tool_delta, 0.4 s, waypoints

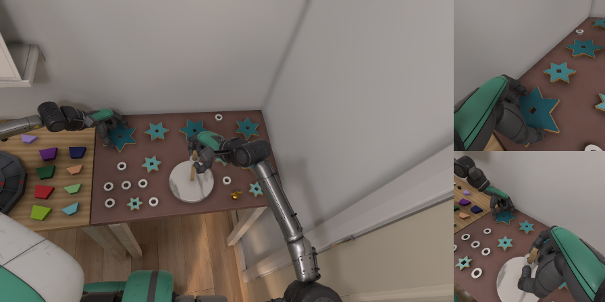R 14 696 363, -38 91 -16, -38 1 93, 12, tips 18 26 107, 18 62 108, 6 44 66, -10 43 58, -22 41 52. L -230 833 508, 40 90 -15, -34 -1 -94, 44, tips 16 -7 125, 16 -88 125, 6 -44 67, -9 -40 60, -21 -40 54. Base. Camera 1667, 13 86 50, 99 -15 0

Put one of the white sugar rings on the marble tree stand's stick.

R465500577500500500488t499503498i501494497m500501499r500500499l501501500 L499501503500500500485t500487500i500514499m500500497r499499497l500500498 B500500500
